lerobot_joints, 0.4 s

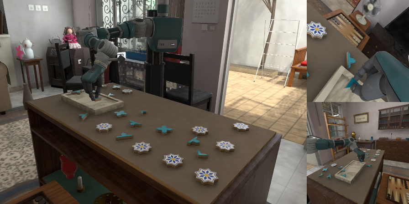R joints 66 70 -71 86 -134 74 -106, 573 -493 899, -1 0 -100, 61 -80 0, 0, tips 15 36 124, 16 56 125, 7 45 63, -10 42 56, -22 42 51. Torso joints 668. Base. Camera 1576 -548 1229, -90 29 -33, 30 95 3
{"j1.pos": 65.8, "j2.pos": 70.1, "j3.pos": -70.9, "j4.pos": 86.2, "j5.pos": -133.5, "j6.pos": 73.7, "j7.pos": -105.8, "grip.pos": 0, "thumb_x.pos": 14.9, "thumb_y.pos": 36.2, "thumb_z.pos": 124.3, "index_x.pos": 16.0, "index_y.pos": 56.1, "index_z.pos": 125.4, "middle_x.pos": 6.8, "middle_y.pos": 44.8, "middle_z.pos": 62.8, "ring_x.pos": -10.3, "ring_y.pos": 42.2, "ring_z.pos": 55.9, "little_x.pos": -21.8, "little_y.pos": 41.7, "little_z.pos": 51.2, "t1.pos": 668.0, "forward.pos": 0.0, "left.pos": 0.0, "turn_left.pos": 0.0}

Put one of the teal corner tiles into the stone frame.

{"j1.pos": 67.4, "j2.pos": 68.6, "j3.pos": -73.7, "j4.pos": 82.0, "j5.pos": -131.9, "j6.pos": 67.2, "j7.pos": -111.8, "grip.pos": 0, "thumb_x.pos": 15.7, "thumb_y.pos": 44.9, "thumb_z.pos": 121.6, "index_x.pos": 17.1, "index_y.pos": 48.0, "index_z.pos": 122.8, "middle_x.pos": 6.8, "middle_y.pos": 44.8, "middle_z.pos": 62.7, "ring_x.pos": -10.6, "ring_y.pos": 42.4, "ring_z.pos": 55.5, "little_x.pos": -21.4, "little_y.pos": 41.7, "little_z.pos": 51.2, "t1.pos": 666.7, "forward.pos": 0.1, "left.pos": 0.1, "turn_left.pos": 0.0}
